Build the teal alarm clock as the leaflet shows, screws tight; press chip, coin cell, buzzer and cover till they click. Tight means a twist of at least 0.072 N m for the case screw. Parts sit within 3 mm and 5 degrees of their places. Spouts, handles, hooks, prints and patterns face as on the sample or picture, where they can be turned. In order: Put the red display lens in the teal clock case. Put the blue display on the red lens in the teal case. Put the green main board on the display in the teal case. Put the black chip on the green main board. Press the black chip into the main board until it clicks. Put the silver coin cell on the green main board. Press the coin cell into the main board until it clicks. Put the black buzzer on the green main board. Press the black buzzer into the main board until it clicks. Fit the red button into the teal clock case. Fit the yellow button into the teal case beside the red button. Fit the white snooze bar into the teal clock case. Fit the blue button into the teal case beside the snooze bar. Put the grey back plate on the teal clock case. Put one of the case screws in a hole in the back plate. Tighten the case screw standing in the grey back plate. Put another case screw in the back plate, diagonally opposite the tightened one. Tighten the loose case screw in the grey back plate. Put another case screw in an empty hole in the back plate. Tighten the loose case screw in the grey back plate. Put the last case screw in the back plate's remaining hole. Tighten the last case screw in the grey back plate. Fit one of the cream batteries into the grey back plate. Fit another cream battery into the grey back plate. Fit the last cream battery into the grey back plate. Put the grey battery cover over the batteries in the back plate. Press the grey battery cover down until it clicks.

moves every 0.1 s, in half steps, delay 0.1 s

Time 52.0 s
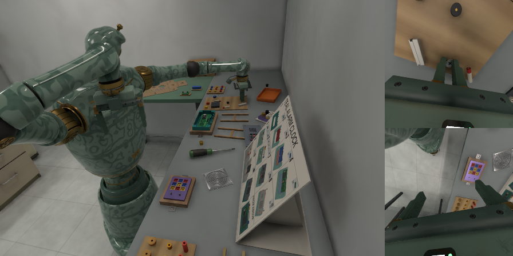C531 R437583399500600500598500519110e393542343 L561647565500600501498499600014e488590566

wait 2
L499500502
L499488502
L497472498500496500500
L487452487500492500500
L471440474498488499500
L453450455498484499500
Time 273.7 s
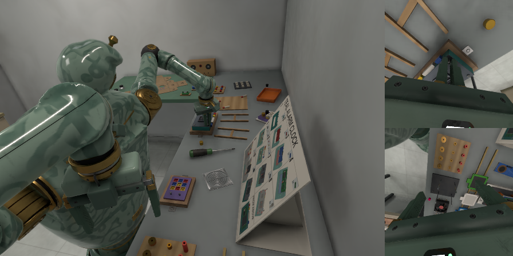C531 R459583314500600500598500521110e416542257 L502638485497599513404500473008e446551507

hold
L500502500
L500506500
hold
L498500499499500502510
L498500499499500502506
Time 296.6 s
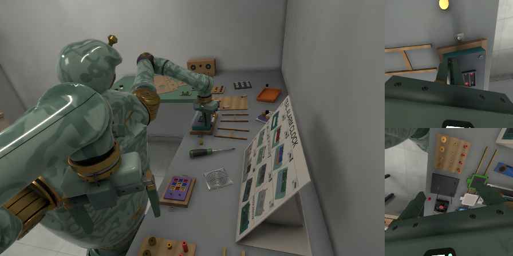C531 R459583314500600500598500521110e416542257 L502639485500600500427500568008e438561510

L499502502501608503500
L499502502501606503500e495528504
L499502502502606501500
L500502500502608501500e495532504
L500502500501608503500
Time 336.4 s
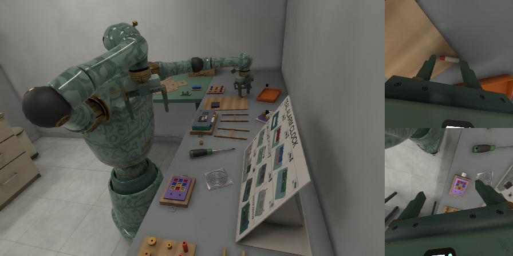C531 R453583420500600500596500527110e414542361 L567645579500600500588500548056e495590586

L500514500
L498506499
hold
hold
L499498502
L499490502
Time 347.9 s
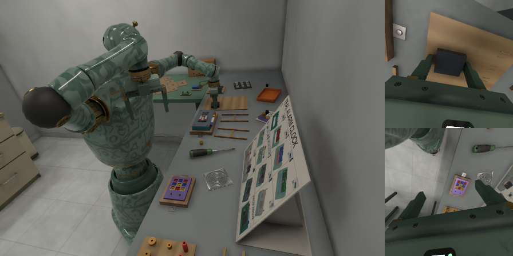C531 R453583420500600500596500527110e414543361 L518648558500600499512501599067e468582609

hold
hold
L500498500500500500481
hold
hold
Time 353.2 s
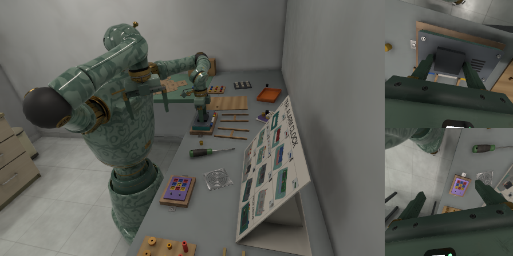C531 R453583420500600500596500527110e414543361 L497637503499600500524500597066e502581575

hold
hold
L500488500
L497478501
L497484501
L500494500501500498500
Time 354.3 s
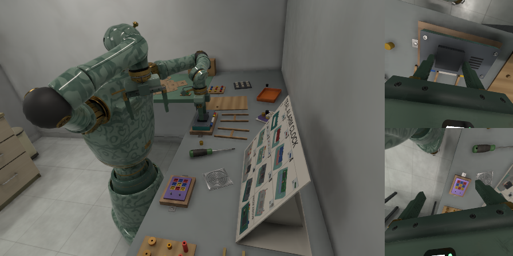C531 R453583420500600500596500527110e414543361 L497634503500600500524500597058e503579574

L500500500
hold
L500502500
L499504502
L497506501
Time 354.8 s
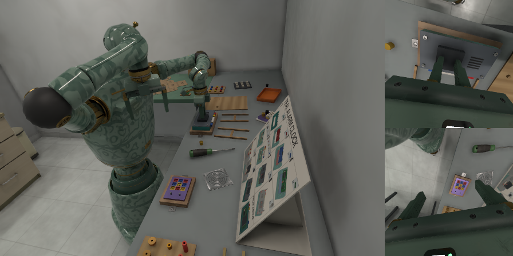C531 R453583420500600500596500527110e414543361 L497634503500600500524500597024e503579574

L498510499
L500512500
L500518500
L499522502
L499524502
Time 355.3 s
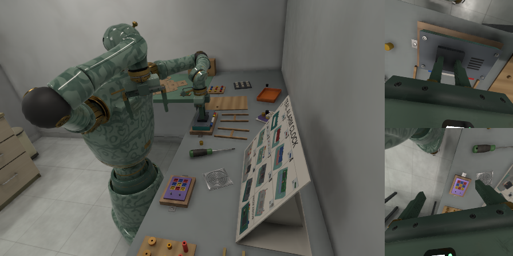C531 R452583420500600500596500527110e414543361 L497635503500600500524500597024e503580574

hold
L500524500
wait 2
L500510500
L500494500
L501470498
L504446498
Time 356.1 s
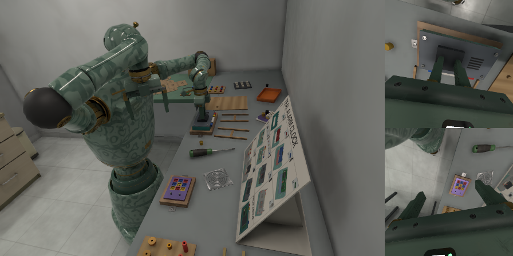C531 R453583420500600500596500527110e414543361 L498634503499600500524500597024e503579574

L515444495
L525454495500500500540
L525468495500500500540
L520478494500500500540
L511488498500500500536
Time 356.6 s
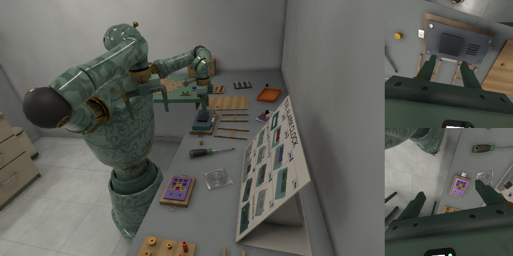C531 R453583420500600500596500527110e414543361 L502622501500600500524500597065e502572573

hold
hold
hold
hold
hold
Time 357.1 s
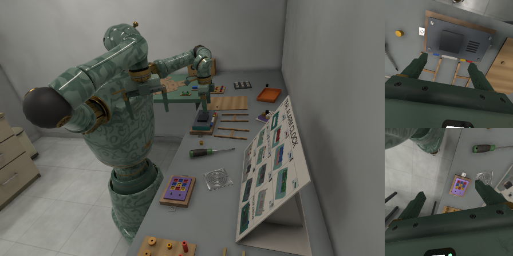C531 R453583420500600500596500527110e414543361 L503621501500600500524500597090e503571573

hold
hold
hold
hold
hold
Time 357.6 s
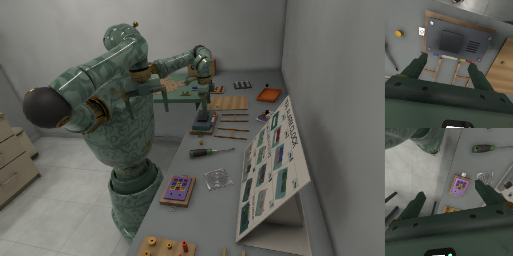C531 R453583420500600500596500527110e414543361 L503621501500600500524500597090e503571573

done
